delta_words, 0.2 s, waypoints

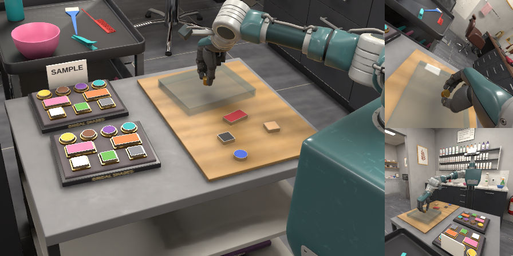R 62 677 1198, 0 100 -1, -28 1 96, 17, tips 15 28 124, 24 60 126, 6 59 126, -10 40 66, -22 39 60. Camera 734, 2 57 82, 100 -4 0

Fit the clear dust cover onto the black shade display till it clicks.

R up 11 near 1 tipaway 0 close 17t501515496i499496498m500496497r500500497l501500497
